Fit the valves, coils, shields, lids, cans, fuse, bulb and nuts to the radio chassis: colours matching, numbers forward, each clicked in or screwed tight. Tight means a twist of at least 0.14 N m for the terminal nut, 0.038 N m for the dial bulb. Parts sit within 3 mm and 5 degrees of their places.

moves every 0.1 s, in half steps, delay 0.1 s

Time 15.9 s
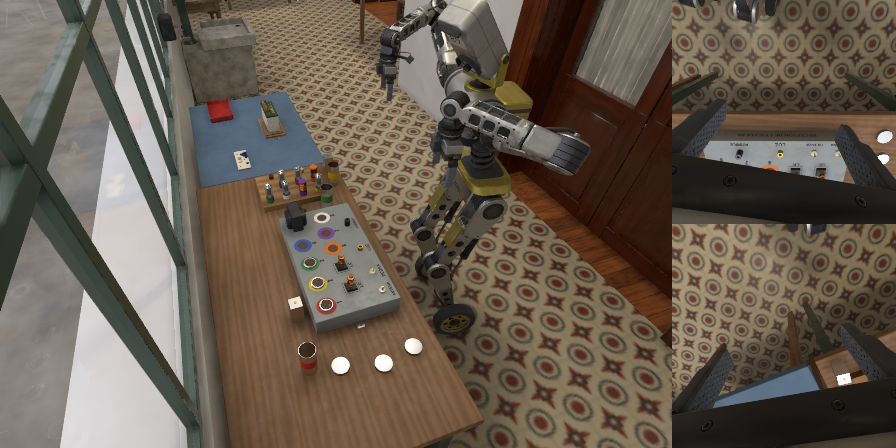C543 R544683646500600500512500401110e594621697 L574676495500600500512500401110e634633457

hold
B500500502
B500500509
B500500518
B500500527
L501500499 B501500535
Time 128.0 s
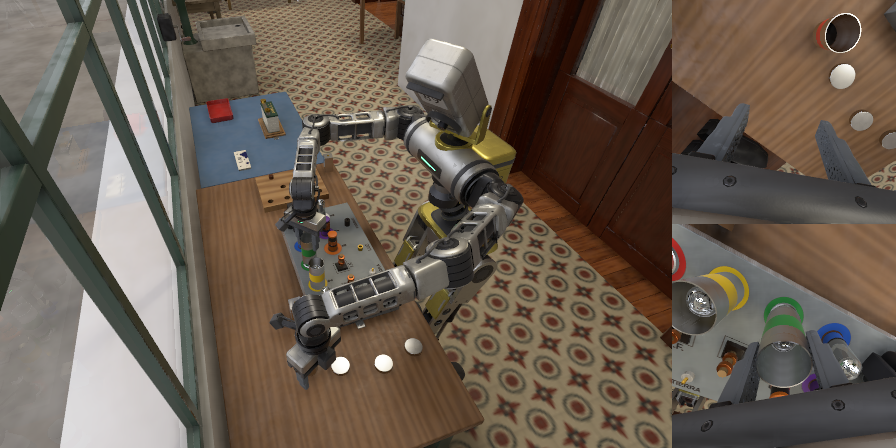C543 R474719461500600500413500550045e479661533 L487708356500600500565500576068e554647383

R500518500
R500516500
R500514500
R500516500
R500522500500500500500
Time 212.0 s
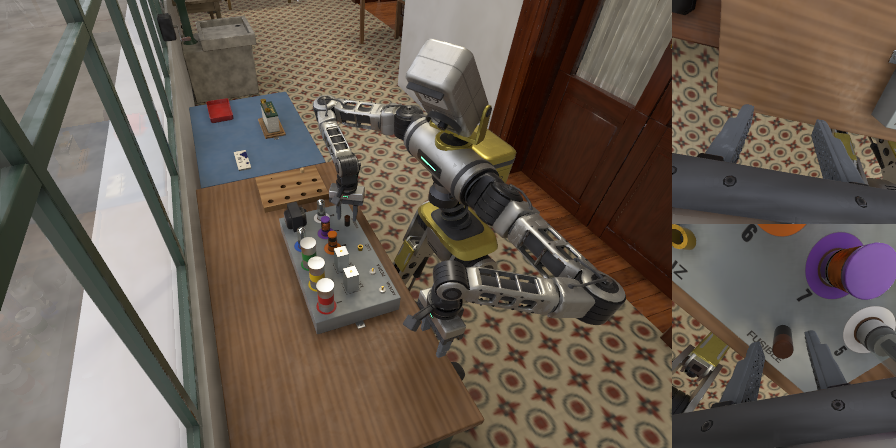C543 R504731506500600500402500517042e486665576 L553704373500600500466500594060e624660372

R500468503
R494456524500496500500
R485454556500488500500
R476466583500482500500
R471480595500478500500
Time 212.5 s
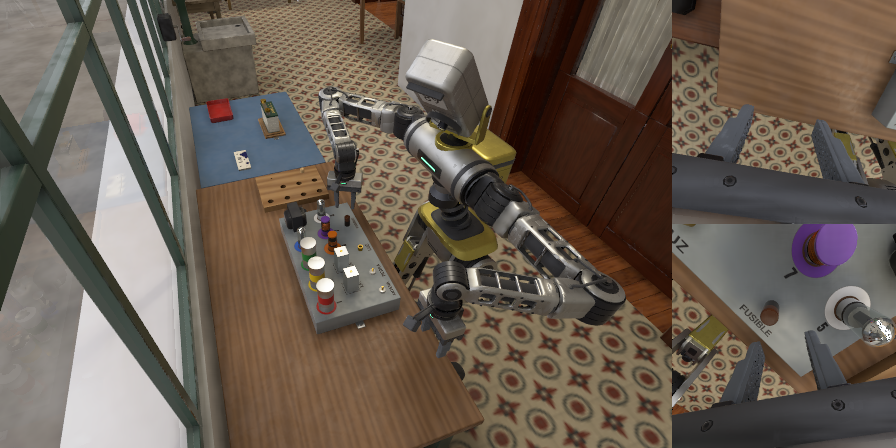C543 R501721515500600500401500511042e490661583 L553704373500600500466500594060e624660372

R466492598500476500494
R465498600501474499500
R463500598503472500500
R459502597501472501500
R456504595500472500500
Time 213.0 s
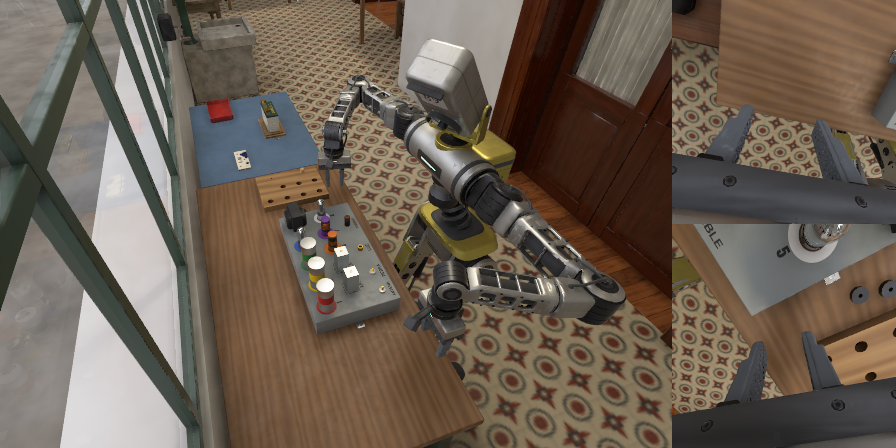C543 R490720545500600500401500485036e520661611 L553704373500600500466500594060e624660372

R453506595500470500500
R450506592501470501500
R449506591501470501500e533506511 Le501500501
R446508588501470501500e520508505
R443510588501472501500
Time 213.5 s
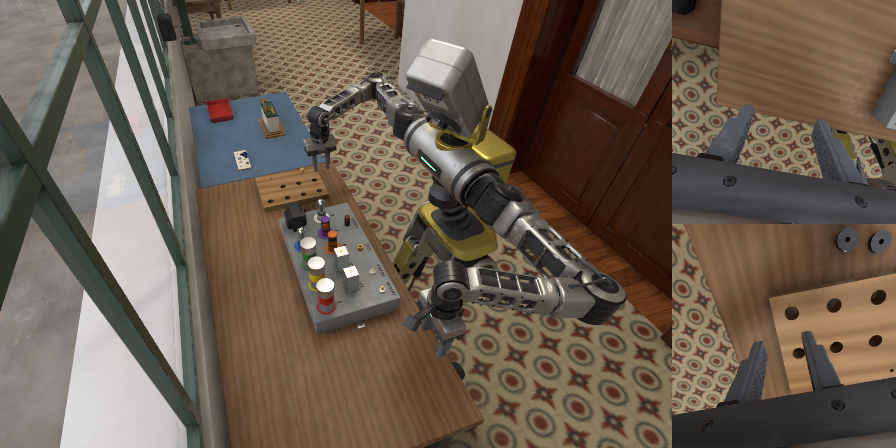C543 R476721570500600499409500458036e532661616 L553704373500600500466500594060e624660372

R440512586500472500500
R440516583500474500500
R441522576501478501500
R447528565501482501500
R459532546501486501500
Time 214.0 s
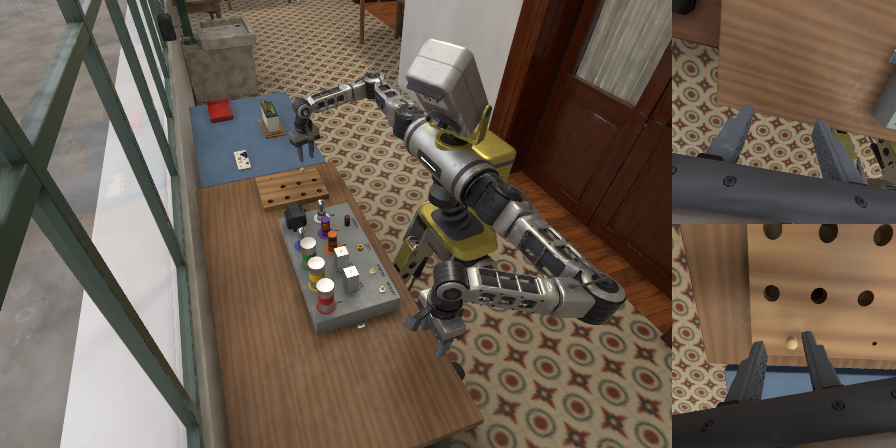C543 R460727592500600499420500440036e528661614 L553704373500600500466500594060e624660372

R473536527501490501500
R487534512
R496528504500498500500
R500518500
R501510499
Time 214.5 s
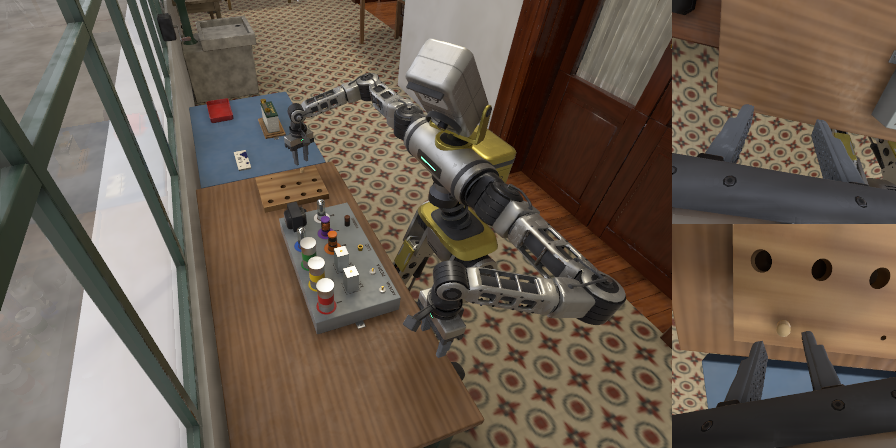C543 R456734596500600500423500436036e524661613 L553704373500600500466500594060e624660372

hold
hold
hold
R500512500
R500526500
R500536500
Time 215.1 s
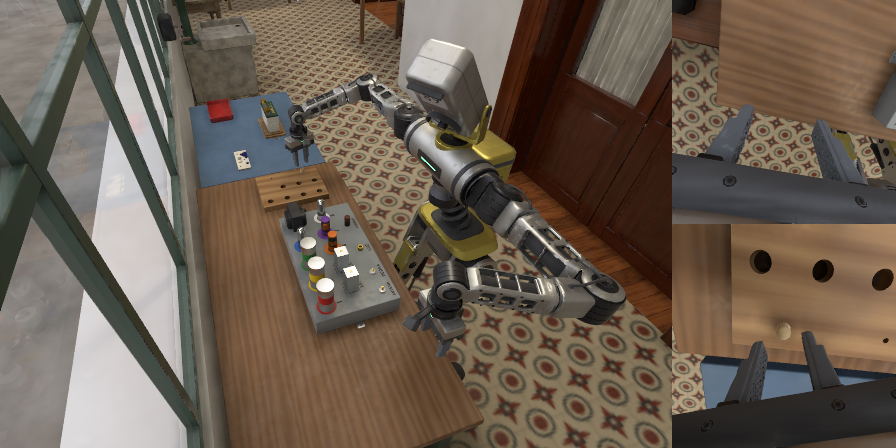C543 R457737596500600500423500436036e523661612 L553704373500600500466500594060e624660372

R499540499
R499530499
R500514500
hold
hold
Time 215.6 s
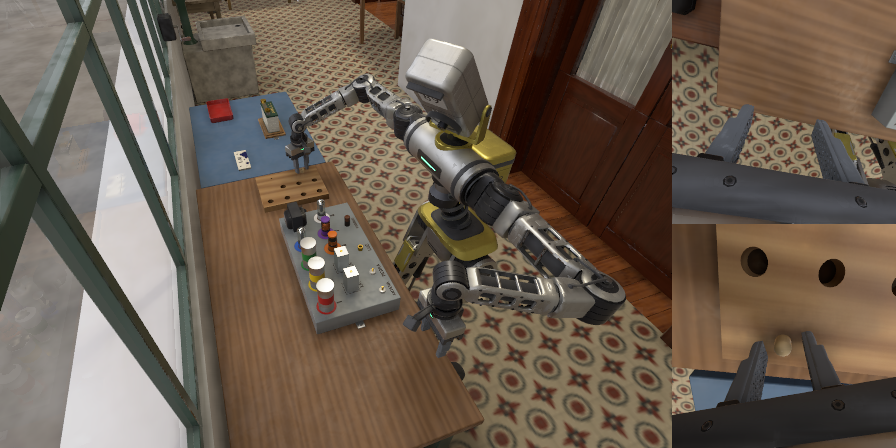C543 R456744596500600500423500436036e521662611 L553704373500600500466500594060e624660372

R500500500500500500497
hold
R500500500500500500497
hold
R500500500500500500497
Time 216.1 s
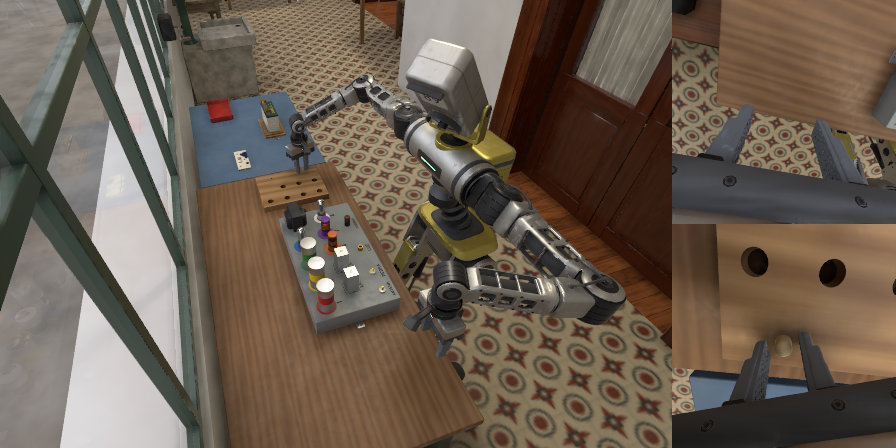C543 R456744596500600500423500436030e521662611 L553704373500600500466500594060e624660372

hold
R500500500500500500497
hold
R500500500500500500497
hold
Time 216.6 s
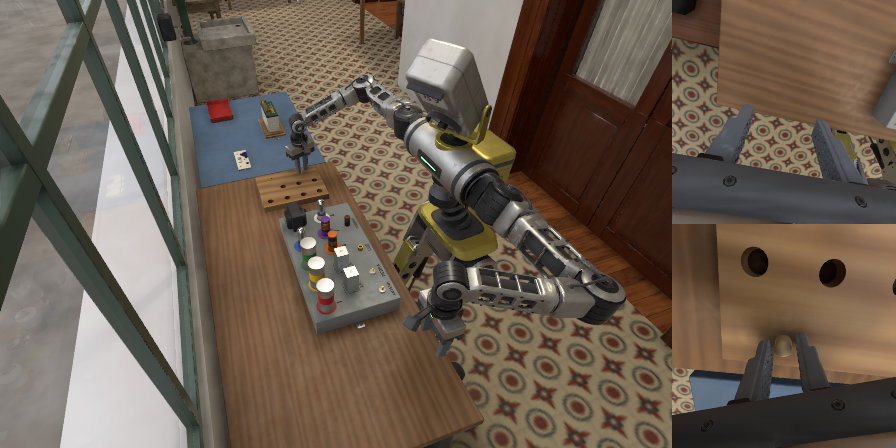C543 R456744596500600500423500436021e521662611 L553704373500600500466500594060e624660372

R500500500500500500497
hold
R500500500500500500497
hold
R500500500500500500497
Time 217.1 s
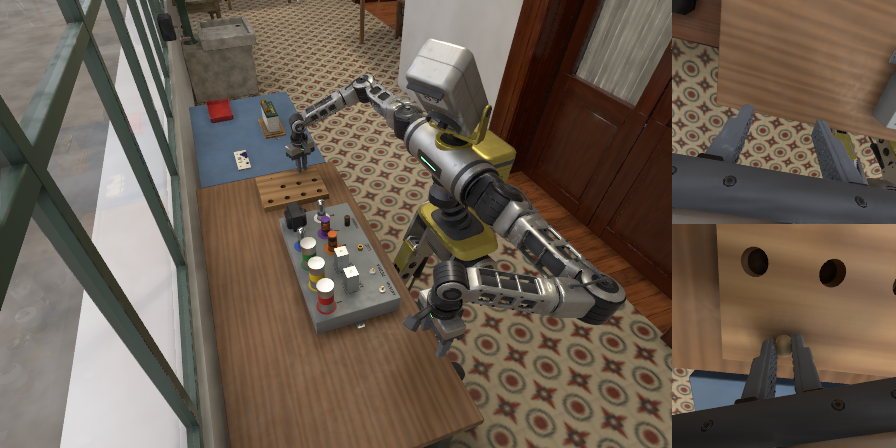C543 R456744596500600500423500436016e521662611 L553704373500600500466500594060e624660372

hold
R500500500500500500497
R500500500500500500497
R500500500500500500497
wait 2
R500482500
R501464496500498500500
R511450475500488500500
R524446452500476500500
R533452433500468500500
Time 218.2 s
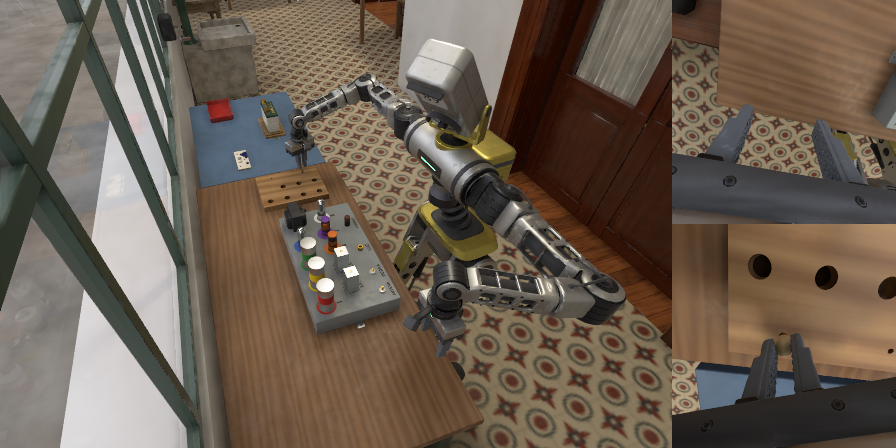C543 R457737594500600500426500433016e524661613 L553704373500600500466500594060e624660372

R538462419500462500500
R542472411500458500500
R543478410500456500500
R543482413501454499500
R542484414500454497500
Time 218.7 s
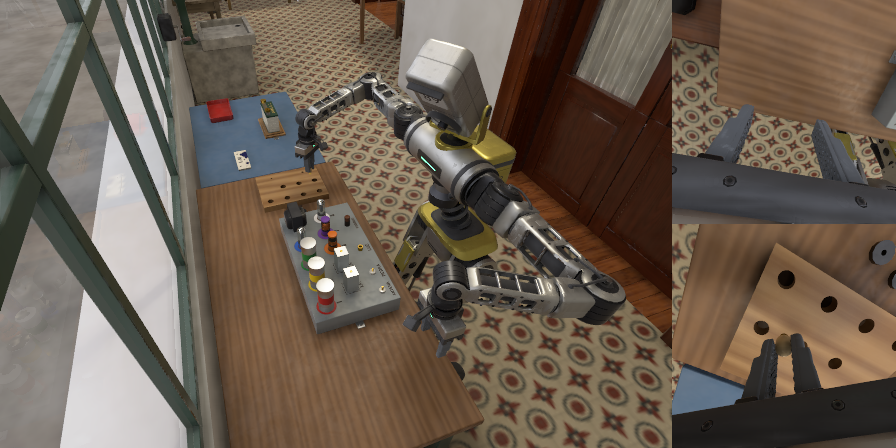C543 R469727569499600500459500409016e525660613 L553704373500600500466500594060e624660372

R539484417499454499500
R538486419499452499500
R538488419499452499500
R538488421500454500500
R537486423500454500500e450494469 Le499500499
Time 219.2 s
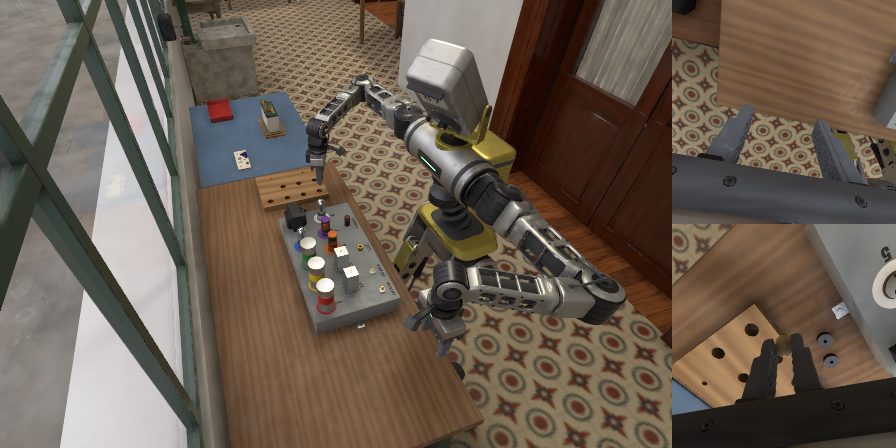C543 R481723546500600500504500400016e515661608 L553704373500600500466500594060e624660372

R537486423499454499500e444490464
R537486423499454499500e442490454
R537488423500452500500
R535488422500452500500
R539488420499454499500
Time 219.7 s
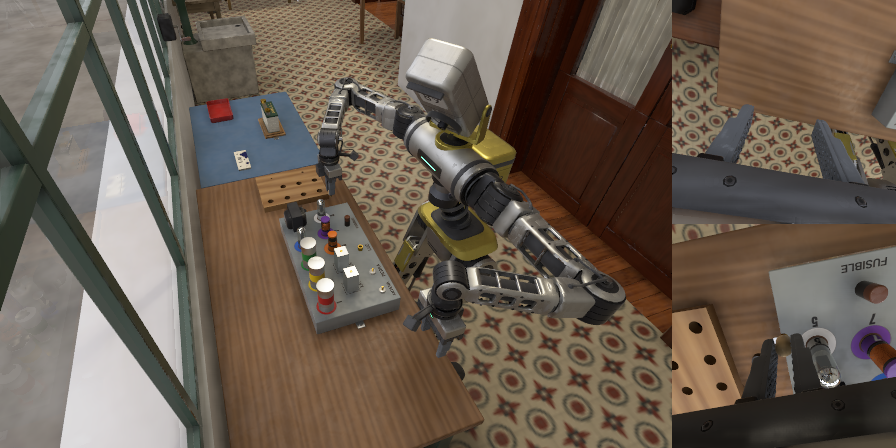C543 R490719527500600500544501410016e502659598 L553704373500600500466500594060e624660372

R541488418499454499500
R541486416500454500500e440488411
R540488413500454500500e446484395
R543490410499454499500e454486392
R543494410499456499500
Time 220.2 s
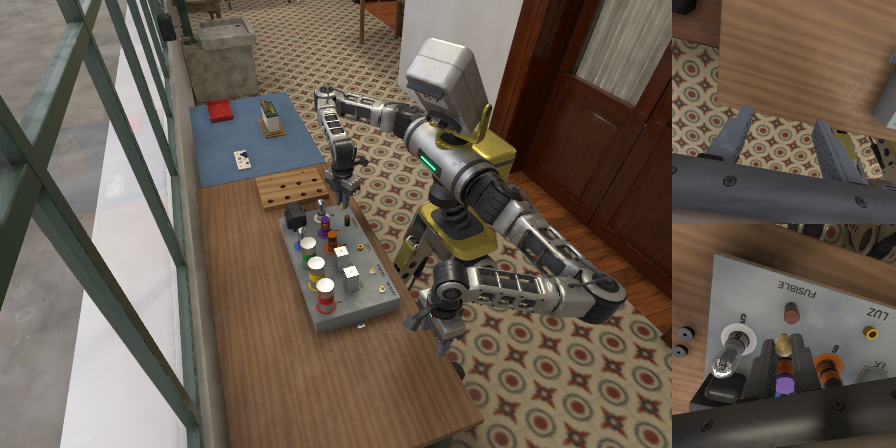C543 R502716501500600501581501442016e482656567 L553704373500600500466500594060e624660372

R543496410499460499500
R539504417500466500500
R533512430500472500500
R524522452499480499500
R514526472497486500500
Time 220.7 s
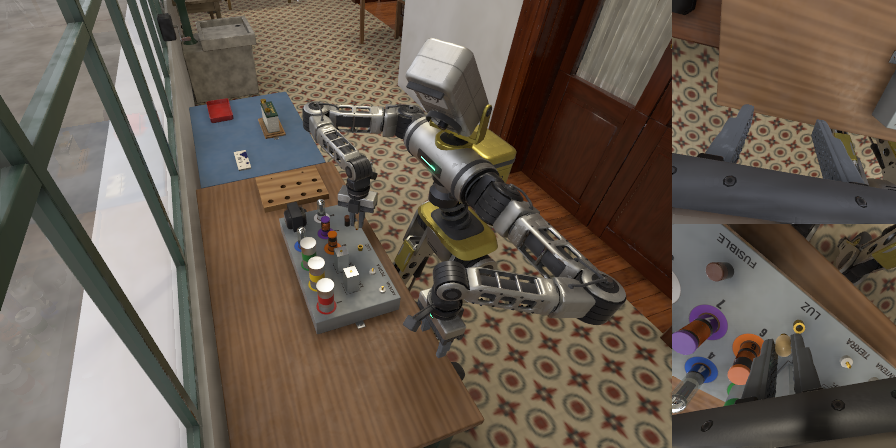C543 R513717479500600501596500472016e479657541 L553704373500600500466500594060e624660372

R506526487
R501522496500498500500
R500514500
hold
R500500500
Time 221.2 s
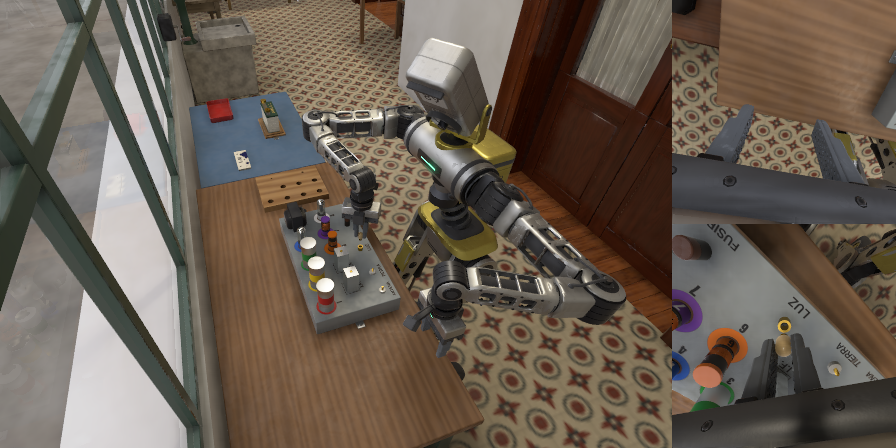C543 R514722477500600501597500476016e479660539 L553704373500600500466500594060e624660372

hold
R500502500500498500500
R500512500500488500500
R500524500500478500500
R500528500500484500500
R500528500
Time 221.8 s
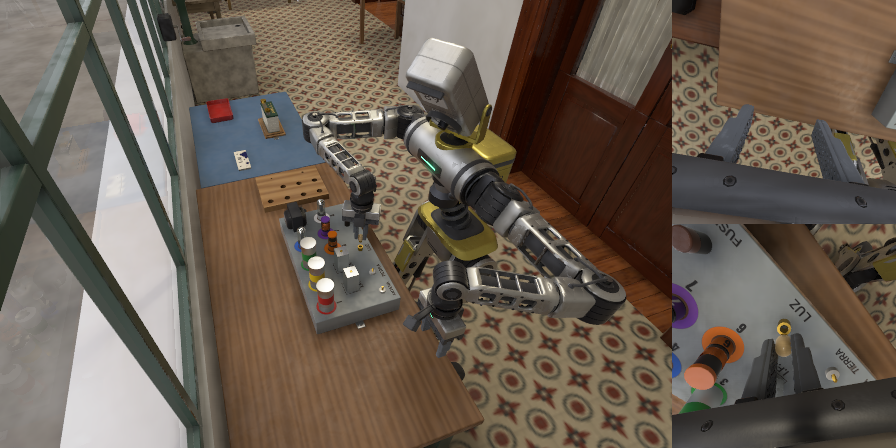C543 R514726477500600501599500486016e479662539 L553704373500600500466500594060e624660372

R500522500
R500516500
R500508500
hold
hold
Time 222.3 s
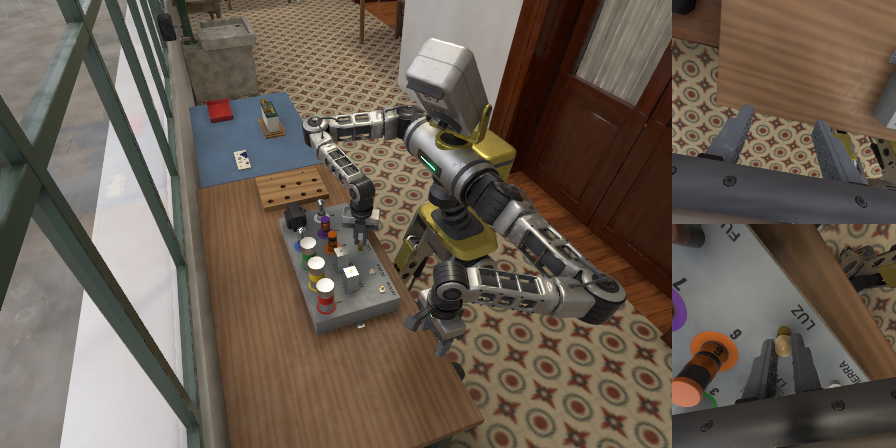C543 R514730477500600500599500487016e479664538 L553704373500600500466500594060e624660372

hold
R500504500
R500506500500508500500
R500504500500548500500
R499504499500592500500e499508504
R499504499500612500500
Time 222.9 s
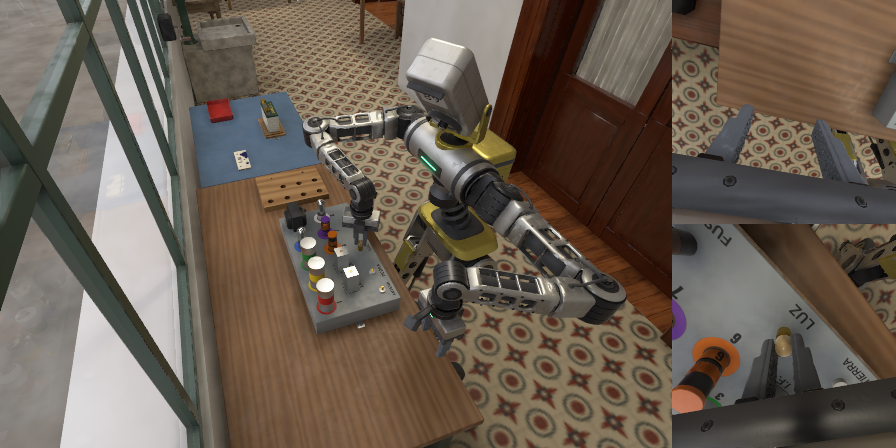C543 R514731477500600500593500463016e479665539 L553704373500600500466500594060e624660372

R499504499500616500500
R499504499500616500500
R499504499500616500500
R499504499500618500500
R499504499499618501500
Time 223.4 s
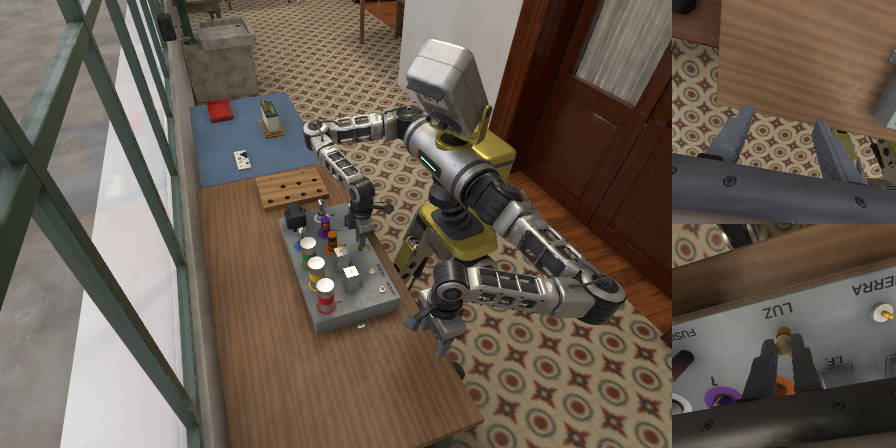C543 R514731477500600500510500400016e479670539 L553704373500600500466500594060e624660372

R499504499499616501500
R499504499500616500500e501512501
R499504499500618500500
R499504499500618500500
R499502499500616500500
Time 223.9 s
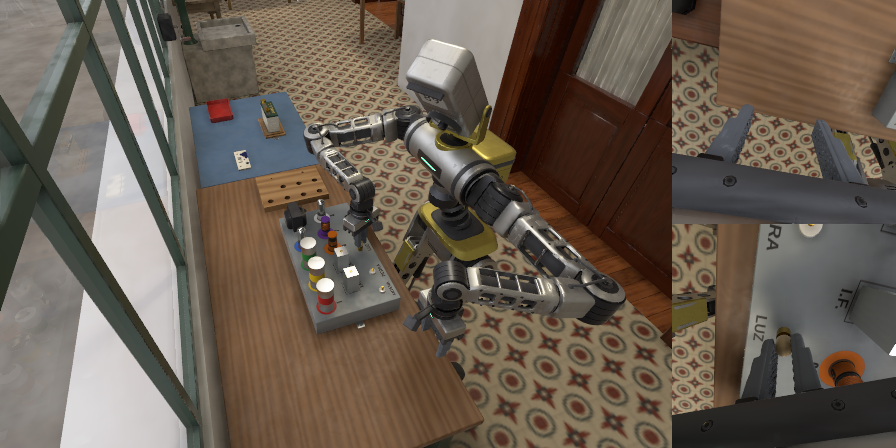C543 R514731477500600500422500438016e480673540 L553704373500600500466500594060e624660372

R499502499500616500500
R499502499500616500500
R499502499500616500500
R499502499500618500500
R499502499500618500500
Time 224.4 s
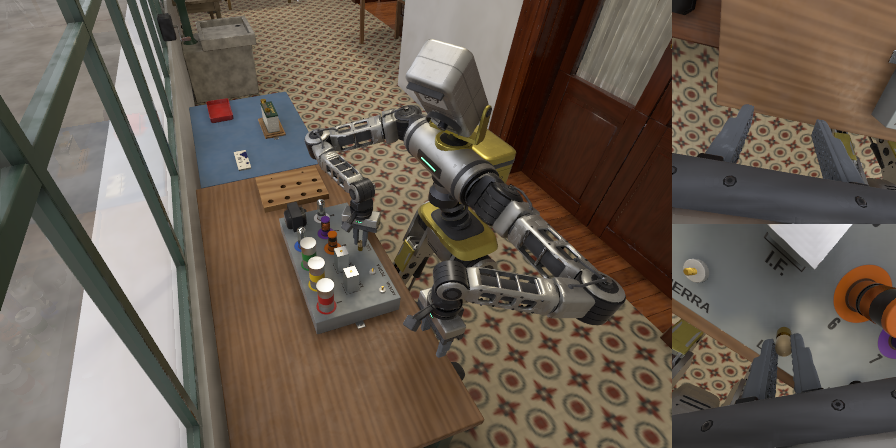C543 R514731477500600500409500541016e481678541 L553704373500600500466500594060e624660372

R499502499500616500500
R499502499500616500500
R499502499501616501500
R499502499501608501500e506516500
R499502499500568500500
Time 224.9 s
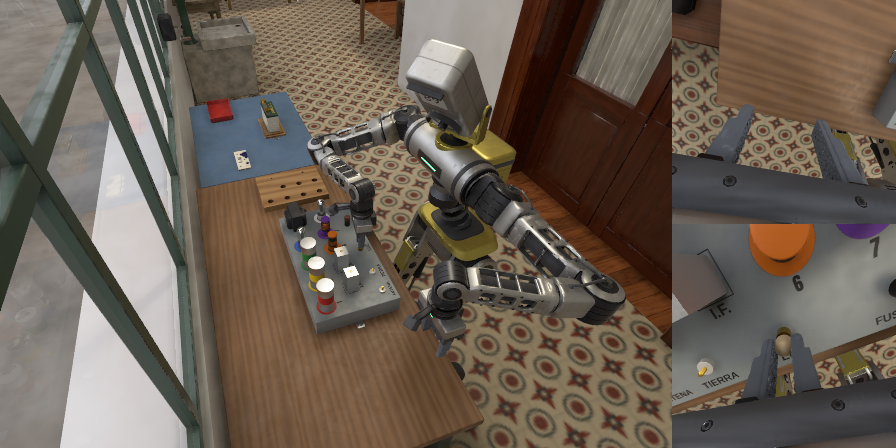C543 R514731477500600500495500600016e482684541 L553704373500600500466500594060e624660372

R499502499500524500500
hold
hold
R499502499500500500511
hold
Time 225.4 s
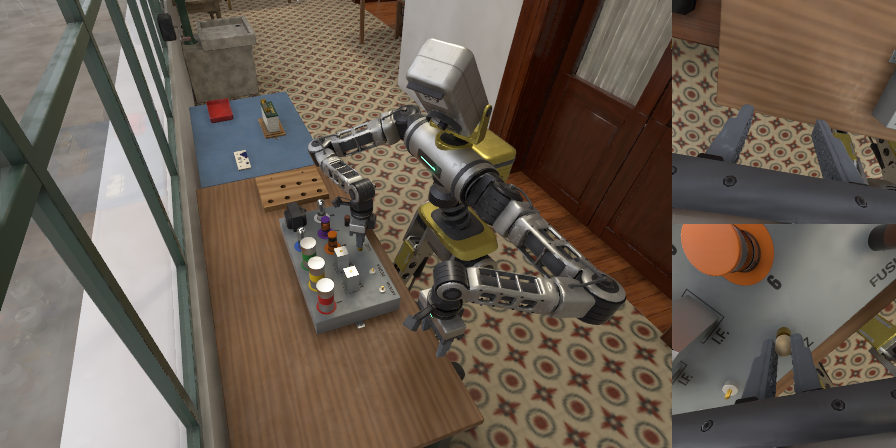C543 R514731477500600500525500597018e483685541 L553704373500600500466500594060e624660372

R500502500
hold
R501500501500474500500
R500500500500428500500
R500500500500396500500
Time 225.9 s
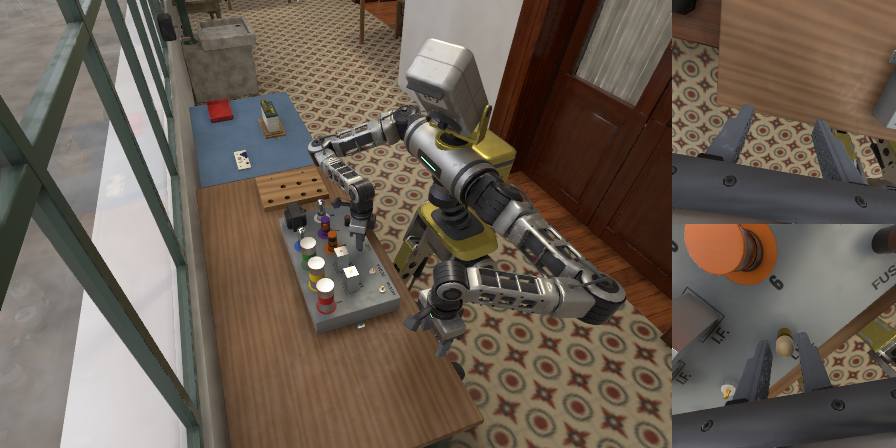C543 R514731477500600500518500598027e483685541 L553704373500600500466500594060e624660372

R500500500500386500500
R500498500499384499500
R500498500499384499500
R500500500500384500500
R500500500500386500500
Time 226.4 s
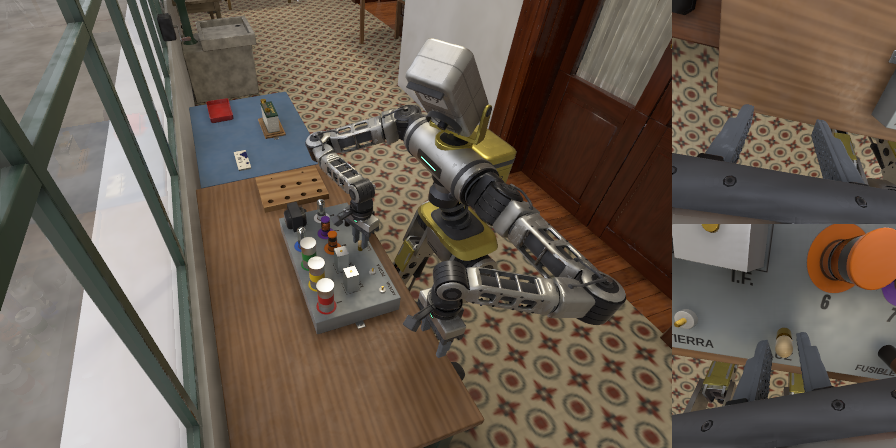C543 R514731477500600500417500555027e481678540 L553704373500600500466500594060e624660372

R500500500499386499500
R500500500499384499500
R500500500500384500500e494476497
R500500500500386500500
R500500500500386500500
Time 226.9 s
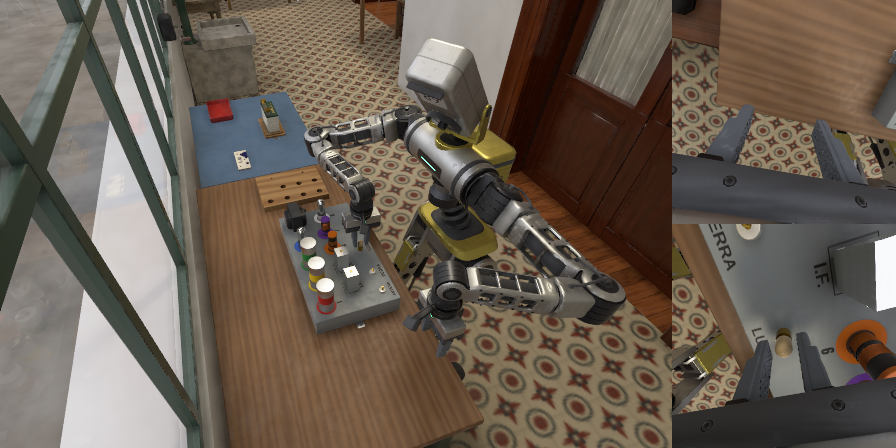C543 R514731477500600500413500451027e480673540 L553704373500600500466500594060e624660372

R500500500500384500500
R500498500500384500500
R500500500500384500500
R500500500500384500500
R500500500499386499500
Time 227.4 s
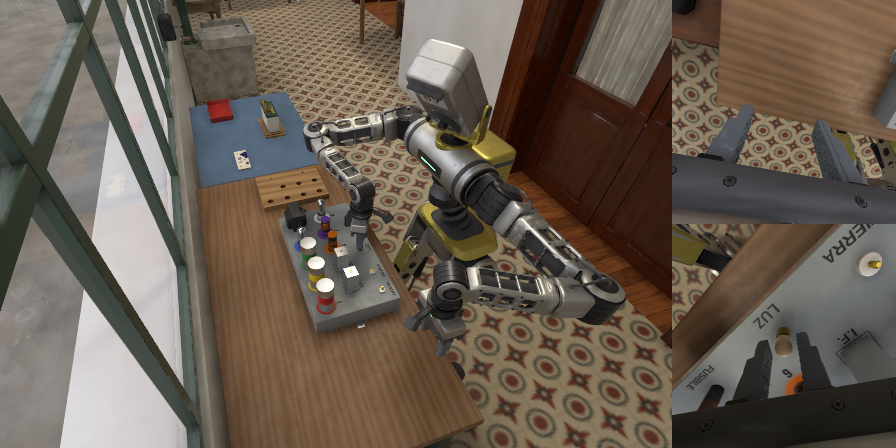C543 R514731477500600500494500400027e479670539 L553704373500600500466500594060e624660372

R500500500500386500500
R500498500500384500500
R500498500500384500500
R500500500500386500500
R500500500500412500497e500482494
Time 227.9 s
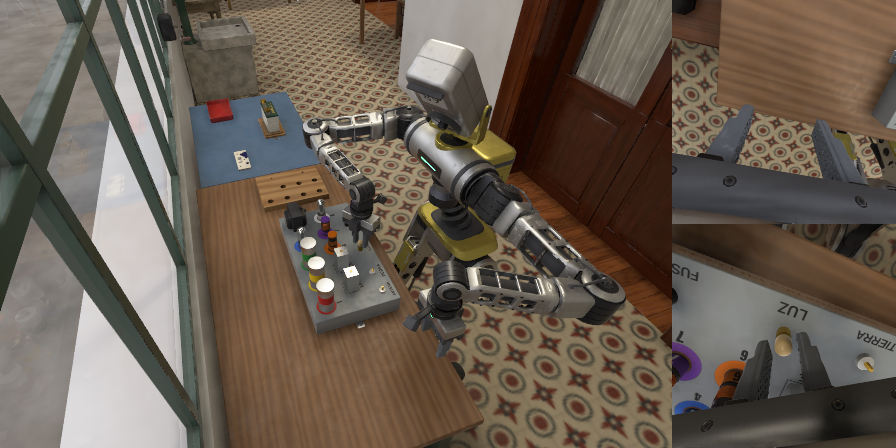C543 R514731477500600500591500459027e479665539 L553704373500600500466500594060e624660372

R500500500500458500500
R500500500500490500497
hold
R500500500500500500497
hold
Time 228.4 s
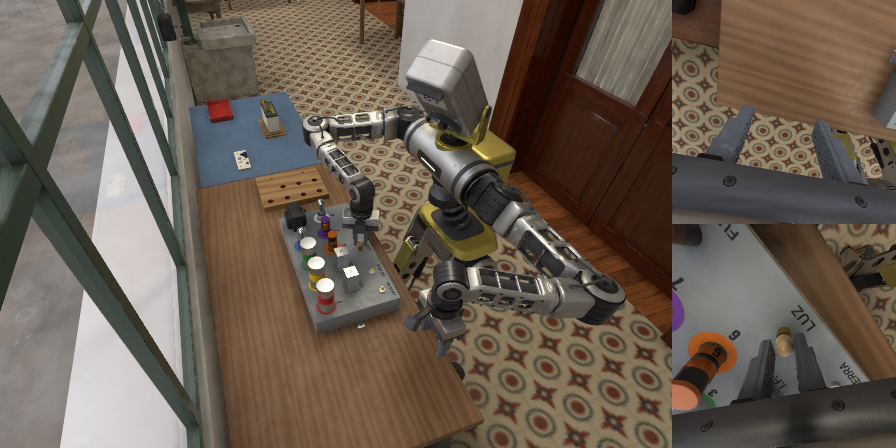C543 R514731477500600500599500487018e479664538 L553704373500600500466500594060e624660372

R500500500500500500497
hold
R500500500500500500497
hold
R500500500500500500497
R500500500500500500497
hold
R500500500500500500497
hold
R500500500500528500500
R500500500500574500500
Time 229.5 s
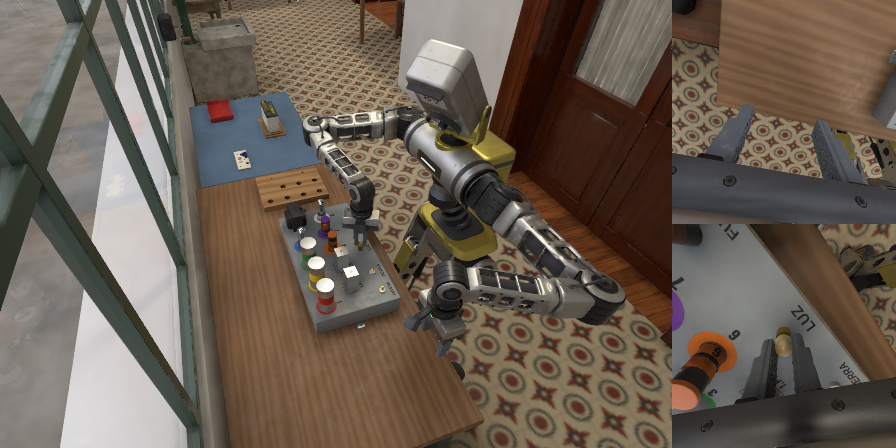C543 R514731477500600500599500488016e479664538 L553704373500600500466500594060e624660372

R500500500500604500500
R500500500500614500500
R500500500500616500500
R500500500500614500500
R500500500500614500500
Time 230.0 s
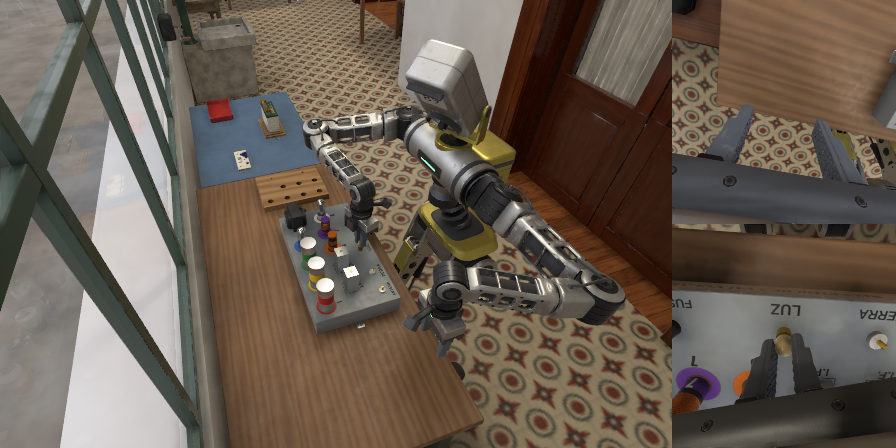C543 R514731477500600500550500414016e479667539 L553704373500600500466500594060e624660372

R500500500500616500500
R500500500500616500500
R500500500500616500500
R500500500500614500500
R499500499500614500500
